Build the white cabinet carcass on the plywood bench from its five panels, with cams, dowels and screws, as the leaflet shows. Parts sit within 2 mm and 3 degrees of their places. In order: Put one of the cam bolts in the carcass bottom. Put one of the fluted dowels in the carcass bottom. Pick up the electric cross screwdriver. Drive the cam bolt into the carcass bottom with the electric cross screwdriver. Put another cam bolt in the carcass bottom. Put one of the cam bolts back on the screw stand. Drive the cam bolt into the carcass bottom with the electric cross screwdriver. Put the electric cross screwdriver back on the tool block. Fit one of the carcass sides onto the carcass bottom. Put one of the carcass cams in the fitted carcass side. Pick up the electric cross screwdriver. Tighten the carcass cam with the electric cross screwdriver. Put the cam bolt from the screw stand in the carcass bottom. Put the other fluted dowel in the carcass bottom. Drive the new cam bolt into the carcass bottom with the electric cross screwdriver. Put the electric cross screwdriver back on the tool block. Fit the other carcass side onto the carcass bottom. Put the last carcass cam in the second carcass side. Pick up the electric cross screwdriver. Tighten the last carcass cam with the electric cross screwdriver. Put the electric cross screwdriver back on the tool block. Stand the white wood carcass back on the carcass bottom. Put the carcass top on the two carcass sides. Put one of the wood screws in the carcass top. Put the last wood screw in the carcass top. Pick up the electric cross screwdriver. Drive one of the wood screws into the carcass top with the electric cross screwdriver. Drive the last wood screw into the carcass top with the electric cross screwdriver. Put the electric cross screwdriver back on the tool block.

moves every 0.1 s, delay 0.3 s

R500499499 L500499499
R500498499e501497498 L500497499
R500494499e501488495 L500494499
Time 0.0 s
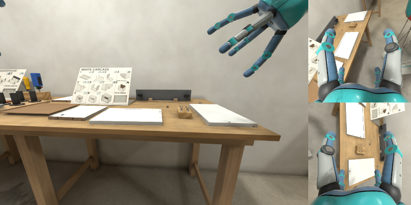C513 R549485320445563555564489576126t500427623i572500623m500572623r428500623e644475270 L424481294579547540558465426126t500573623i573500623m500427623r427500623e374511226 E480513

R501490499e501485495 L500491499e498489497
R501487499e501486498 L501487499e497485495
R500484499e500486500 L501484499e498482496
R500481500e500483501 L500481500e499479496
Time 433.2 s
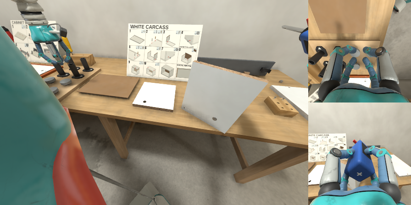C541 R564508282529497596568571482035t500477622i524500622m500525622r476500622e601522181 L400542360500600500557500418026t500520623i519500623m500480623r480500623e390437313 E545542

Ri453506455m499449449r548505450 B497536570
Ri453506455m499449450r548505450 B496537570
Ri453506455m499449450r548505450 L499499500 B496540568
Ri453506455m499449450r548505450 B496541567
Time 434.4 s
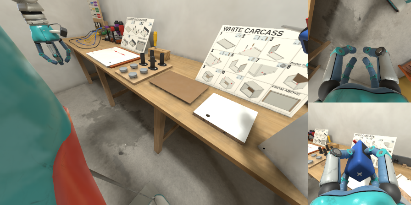C541 R564508282529497596568571482035t500477622i524500622m500525622r476500622e602522184 L400542360500600500557500418026t500520623i519500623m500480623r480500623e387437310 E545542

Ri453506455m499449449r548505450 L501499501 B498553531
Ri453506455m499449450r548505450 B499554528
Ri453506455m499449450r548505450 B501554521
Ri453506455m499449450r548505450
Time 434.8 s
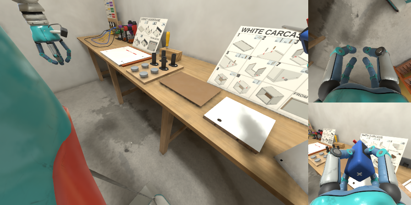C541 R564508282529497596568571482035t500477622i524500622m500525622r476500622e602522183 L400542360500600500557500418026t500520623i519500623m500480623r480500623e387438311 E545542

Ri453506455m499449449r548505450
Ri453506455m499449449r548505450 L501499500
Ri453506455m499449450r548505450
Ri453506455m499449450r548505450
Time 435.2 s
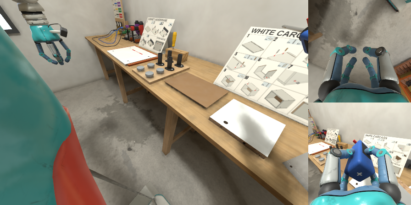C541 R564508282529497596568571482035t500477622i524500622m500525622r476500622e602522184 L400542360500600500557500418026t500520623i519500623m500480623r480500623e387438310 E545542

R499498499i453506455m499449450r548505450
Ri453506455m499449449r548505450
Ri453506455m499449449r548505450
Ri453506455m499449450r548505450
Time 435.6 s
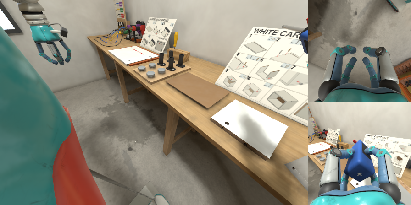C541 R564508282529496596568571482035t500477622i524500622m500525622r476500622e602522184 L400542361500600500557500418026t500520623i519500623m500480623r480500623e387438310 E545542

Ri453506455m499449450r548505450
Ri453506455m499449450r548505450 B500500500 E499500
Ri453506455m499449449r548505450 E485500
Ri453506455m499449450r548505450 E459500
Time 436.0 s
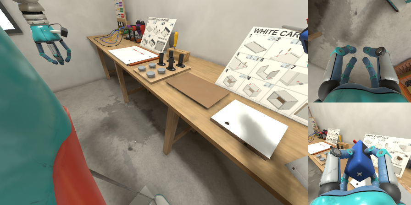C541 R564508282529497596568571482035t500477622i524500622m500525622r476500622e602522184 L400542361500600500557500418026t500520623i519500623m500480623r480500623e387438310 E545542

R502499498500501500500i453506455m499449450r548505450 L505499503500501500500 E426500
Ri453506455m499449449r548505450 E395500
R501499501i453506455m499449449r548505450 E372500
R497497498i453506455m499449450r548505450 L496499496 E361500
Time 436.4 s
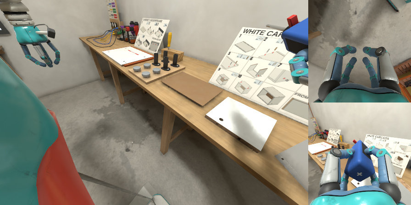C541 R558508288520496598570571489035t500477622i524500622m500525622r476500622e607522195 L388542350500600500565500424026t500520623i520500623m500480623r480500623e380438299 E540542

R497497497i453506455m499449450r548505450 L497499494 E363500
R498498500i453506455m499449449r548505450 L499499497 E379500
R499499501500499500500i453506455m499449449r548505450 E407500
Ri453506455m499449449r548505450 L499499499500499500500 E443500
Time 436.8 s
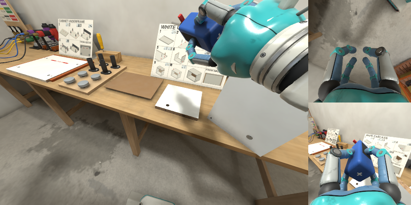C541 R519508308467496594566571526035t500477622i524500622m500525622r476500622e608522253 L340542274500600500595500468026t500520623i520500623m500480623r480500623e360438225 E508542

Ri453506455m499449450r548505450 L500498498
Ri453506455m499449450r548505450
Ri453506455m499449449r548505450
Rt500534475i453506455m499449449r548505450 L500499499
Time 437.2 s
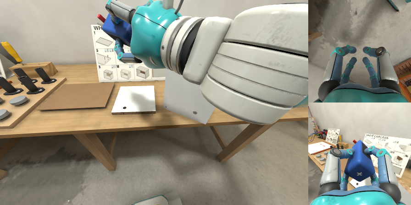C541 R486508308433497574551571549035t500477622i524500622m500525622r476500622e590522291 L334542208500600500600500507026t500520623i520500623m500480623r480500623e371438171 E486542

R500498499i453506455m499449449r548505450
Ri453506455m499449450r548505450
R500498500500500501500i453506455m499449450r548505450
R505498503494500504500i453506455m499449449r548505450
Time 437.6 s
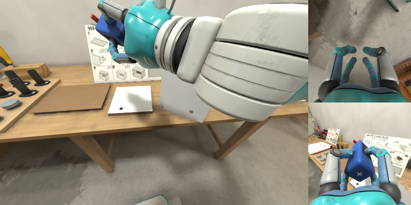C541 R485508308431497573550571550035t500477622i524500622m500525622r476500622e589522292 L335542205500600500600500509026t500520623i520500623m500480623r480500623e372438168 E485542

R511497507486501507500i453506455m499449449r548505450
R520496513475502512500i453506455m499449449r548505450
R527496518465504517500i453506455m499450450r548505450
R531496521461506519500i453506455m499450450r548505450
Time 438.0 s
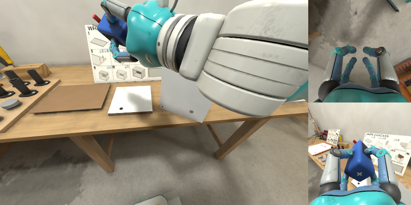C541 R486508309432499573547576545035t500477622i524500622m500525622r476500622e590522292 L335542205500600500600500509026t500520623i520500623m500480623r480500623e372438168 E485542

R532496522460509520500i453506455m499450450r548505450
R532496522460512520500i453506455m499450450r548505450
R532496521461514519500i453506455m499450450r548505450
R532496522461517518500i453506455m499450450r548505450
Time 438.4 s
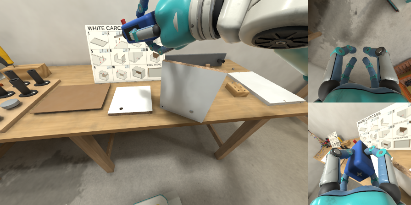C541 R498508317434522572527596495035t500477622i524500622m500525622r476500622e599520290 L335542205500600500600500509026t500520623i520500623m500480623r480500623e372438168 E485542

R532496522462519517500i453506455m499450450r548505450e505498498
R531496522463522516500i453506455m499450450r548505450
R531496522464525515500i453506455m499450450r548505450
R531496522465527514500i453506455m499450450r548505450
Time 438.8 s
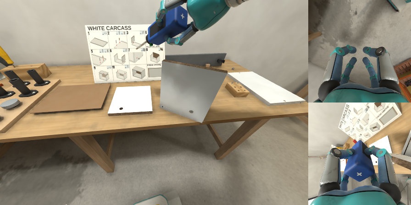C541 R511508327441548565494578438035t500477622i524500622m500525622r476500622e607516289 L335542205500600500600500509026t500520623i520500623m500480623r480500623e372438168 E485542

R531496521467529513500i453506455m499450450r548505450
R531496522468531511500i453506455m499450450r548505450
R531497522469533509500i453506455m499449449r548505450e498483514
R531497521470535507500i453506455m499449449r548505450e514465516
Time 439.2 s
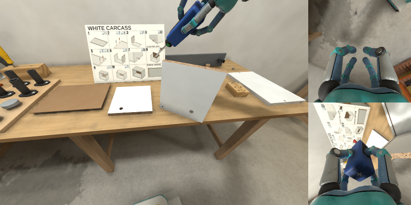C541 R525508337451569553453531417035t500477622i524500622m500525622r476500622e606516290 L335542205500600500600500509026t500520623i520500623m500480623r480500623e372438168 E485542

R532496521472536506500i453506455m499449449r548505450e519456515
R532496522474538504500i453506455m499449449r548505450e519454512
R531497522476539502500i453506455m499449448r548505450e513456511
R531497522478541500500i453506455m499449448r548505450e506459511
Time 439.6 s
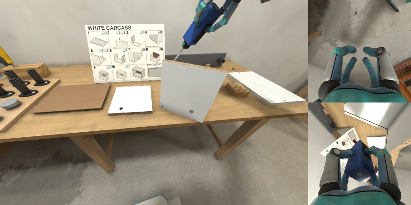C541 R539507346466586538415489448035t500477622i524500622m500525622r476500622e606507296 L335542205500600500600500509026t500520623i520500623m500480623r480500623e372438168 E485542

R531497522479542498500i453506455m499449448r548505450e500462511
R531497521481542496500i453506455m499449448r548505450e496462511
R530499521484541494500i453506455m499449448r548505450e491468511
R526507518487535494500i453506455m499449448r548505450e489480509
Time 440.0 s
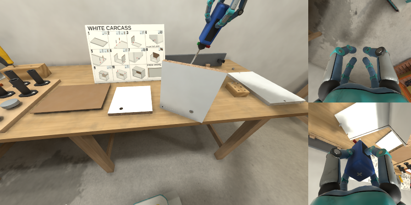C541 R553508356482596520403480511035t500477622i524500622m500525622r476500622e612488301 L335542205500600500600500509026t500520623i520500623m500480623r480500623e372438168 E485542

R519516512491525495500i453506455m499449448r548505450e489495507
R511519506496514497500i453506455m499449448r548505450e494505503
R504518502499505498500i453506455m499449448r548505450e498508500
R500511499500501499500i453506455m499449449r548505450e499504501
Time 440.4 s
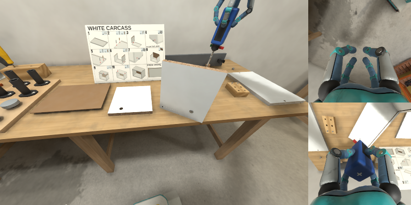C541 R565511364497600502424496564035t500477622i524500622m500525622r476500622e608475306 L335542205500600500600500509026t500520623i520500623m500480623r480500623e372438168 E485542

Ri453506455m499449449r548505450
Ri453506455m499449448r548505450
R501497499i453506455m499449448r548505450
Ri453506455m499449448r548505450
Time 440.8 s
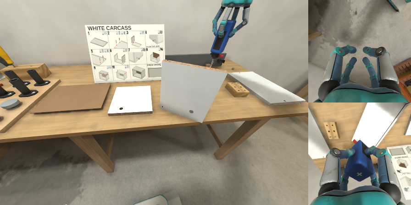C541 R567518365500600500429500571035t500477622i524500622m500525622r476500622e607478306 L335542205500600500600500509026t500520623i520500623m500480623r480500623e372438168 E485542

Ri453506455m499449449r548505450
R500498502i453506455m499449448r548505450
R499499507i453506455m499449448r548505450
R498500513499500500500i453506455m499449448r548505450
R498501519i453506455m499449448r548505450
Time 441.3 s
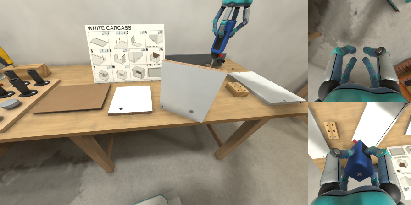C541 R567517365500600500429500571035t500477622i524500622m500525622r476500622e607477306 L335542205500600500600500509026t500520623i520500623m500480623r480500623e372438168 E485542

R498501520499500500500i453506455m499449449r548505450
R499502517i453506455m499449449r548505450
R499503511500500499500i453506455m499449448r548505450
R500503504i453506455m499449448r548505450
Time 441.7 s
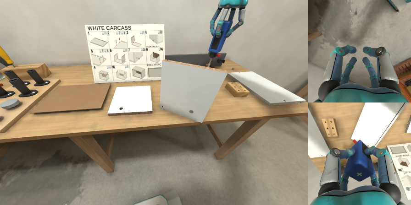C541 R566518371500600499429501571035t500477622i524500622m500525622r476500622e601477309 L335542205500600500600500509026t500520623i520500623m500480623r480500623e372438168 E485542

R500502500i453506455m499449448r548505450
Ri453506455m499449449r548505450
Ri453506455m499449449r548505450
Ri453506455m499449448r548505450
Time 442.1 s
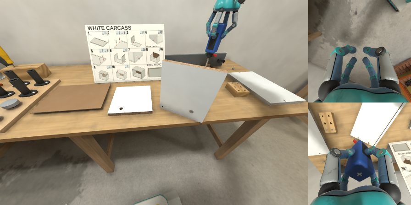C541 R566521377501600498429502571035t500477622i524500622m500525622r476500622e594476312 L335542205500600500600500509026t500520623i520500623m500480623r480500623e372438168 E485542

Ri453506455m499449448r548505450
R502498500i453506455m499449448r548505450
R504498501i453506455m499449448r548505450
R505498502i453506455m499449448r548505450
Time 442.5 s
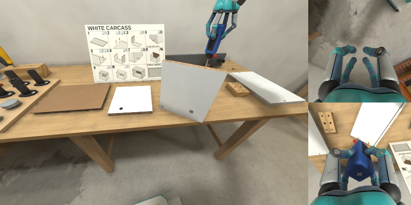C541 R566521377501600498429502571035t500477622i524500622m500525622r476500622e594476312 L335542205500600500600500509026t500520623i520500623m500480623r480500623e372438168 E485542

R505498503i453506455m499449448r548505450
R505499502i453506454m499449448r548505450
R503500501i453506454m499449448r548505450
R502500500i453506455m499449449r548505450
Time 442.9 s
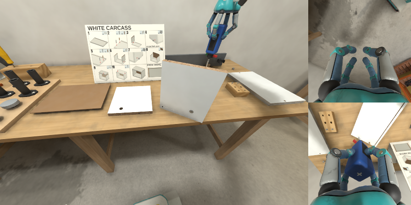C541 R567522377501600498429502571035t500477622i524500622m500525622r476500622e594476312 L335542205500600500600500509026t500520623i520500623m500480623r480500623e372438168 E485542

Ri453506455m499449448r548505450
Ri453506455m499449448r548505450
Ri453506455m499449448r548505450
Ri453506454m499449448r548505450
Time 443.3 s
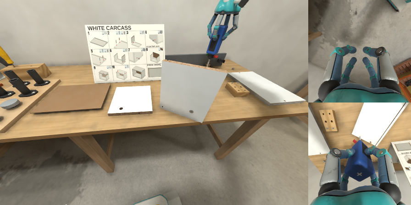C541 R568522378501600498429502571035t500477622i524500622m500525622r476500622e593476312 L335542205500600500600500509026t500520623i520500623m500480623r480500623e372438168 E485542

R500498499i453506454m499449448r548505450
R500500498i453506454m499449448r548505450
R500501498i453506455m499449448r548505450
R501501499i453506455m499449448r548505450
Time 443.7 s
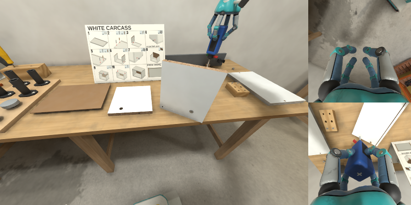C541 R568523378501600498429502571035t500477622i524500622m500525622r476500622e593476312 L335542205500600500600500509026t500520623i520500623m500480623r480500623e372438168 E485542

R501501499i453506454m499449448r548505450
R500501499i453506454m499449448r548505450
R500500499499500500500i453506455m499449449r548505450
R500501499i453506455m499449449r548505450
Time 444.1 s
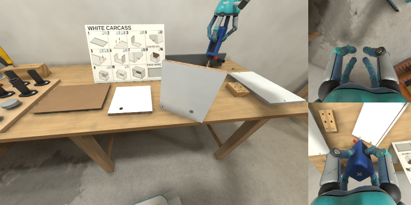C541 R568524378501600498429502571035t500477622i524500622m500525622r476500622e594477312 L335542205500600500600500509026t500520623i520500623m500480623r480500623e372438168 E485542

Ri453506455m499449449r548505450
R501502499i453506454m499449449r548505450
R501503499i453506454m499449449r548505450
R501504499i453506454m499449449r548505450
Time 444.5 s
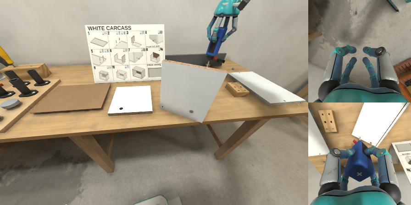C541 R568524378501600497429502571035t500477622i524500622m500525622r476500622e593477312 L335542205500600500600500509026t500520623i520500623m500480623r480500623e372438168 E485542

Ri453506454m499449448r548505450
Ri453506454m499450449r548505450
Ri453506454m499450449r548505450
R500502499500500500500i453506454m499450449r548505450
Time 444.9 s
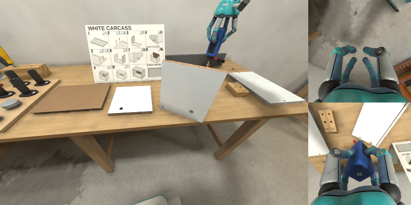C541 R568525378501600498429502571035t500477622i524500622m500525622r476500622e593477312 L335542205500600500600500509026t500520623i520500623m500480623r480500623e372438168 E485542

Ri453506455m499450450r548505450
R501502499i453506454m499450449r548505450
Ri453506454m499450449r548505450
Ri453506454m499450449r548505450
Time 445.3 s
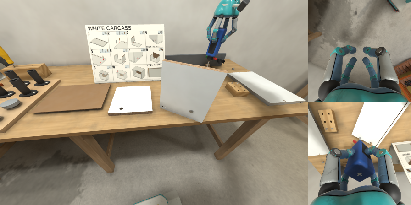C541 R568525378501600498429502570035t500477622i524500622m500525622r476500622e593478312 L335542205500600500600500509026t500520623i520500623m500480623r480500623e372438168 E485542

Ri453506454m499450449r548505450
Ri453506454m499450449r548505450
Ri453506454m499450449r548505450
Ri453506454m499450449r548505450
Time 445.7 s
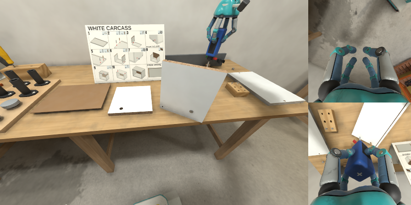C541 R568525378501600498429502570035t500477622i524500622m500525622r476500622e594478312 L335542205500600500600500509026t500520623i520500623m500480623r480500623e372438168 E485542

Ri453506454m499450449r548505450
Ri453506454m499450449r548505450
Ri453506454m499450449r548505450
Ri453506454m499450449r548505450
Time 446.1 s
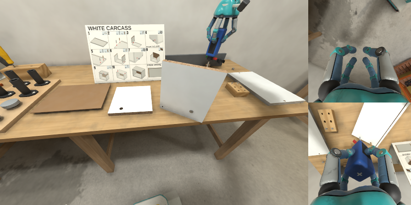C541 R568525378501600498429502570035t500477622i524500622m500525622r476500622e594478312 L335542205500600500600500509026t500520623i520500623m500480623r480500623e372438168 E485542

Ri453506454m499450449r548505450
Ri453506454m499450449r548505450
Ri453506454m499450449r548505450
Ri453506454m499450449r548505450
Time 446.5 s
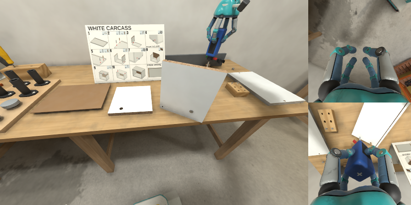C541 R568525378501600498429502570035t500477622i524500622m500525622r476500622e594478312 L335542205500600500600500509026t500520623i520500623m500480623r480500623e372438168 E485542

Ri453506454m499450449r548505450
Ri453506454m499450449r548505450
Ri453506454m499450449r548505450
Ri453506454m499450449r548505450
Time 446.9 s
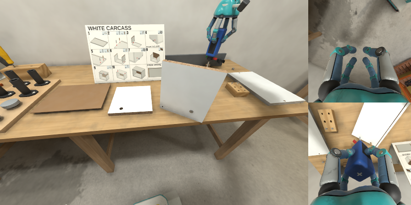C541 R568525378501600498429502570035t500477622i524500622m500525622r476500622e594478312 L335542205500600500600500509026t500520623i520500623m500480623r480500623e372438168 E485542

R501504499i453506454m499450449r548505450
R501505499i453506454m499450449r548505450
R501507499i453506454m499450450r548505450
R501509500i453506454m499450450r548505451
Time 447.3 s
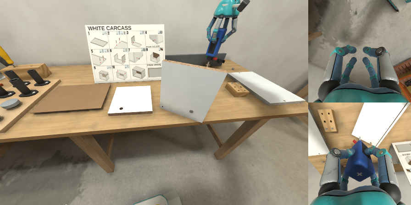C541 R568525378501600498429502570035t500477622i524500622m500525622r476500622e594478312 L335542205500600500600500509026t500520623i520500623m500480623r480500623e372438168 E485542

R501510500i453506454m499450450r548505451
R501512499i453506454m499450450r548505452
R501512499i453506454m499450450r548505452
R502513499t500538470i453500453m500451451r548500454
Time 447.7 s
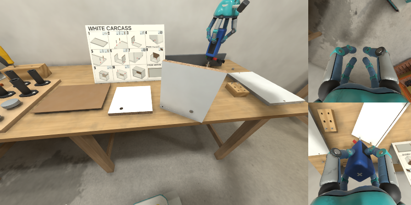C541 R568525379500600498429501570035t500477622i524500622m500525622r476500621e594478312 L335542205500600500600500509026t500520623i520500623m500480623r480500623e372438169 E485542

hold
hold
hold
R502512500
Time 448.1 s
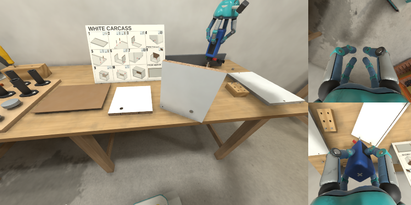C541 R568525379500600499429501570035t500477622i524500622m500525622r476500621e594478312 L335542205500600500600500509026t500520623i520500623m500480623r480500623e372438169 E485542

hold
hold
R501511499
hold
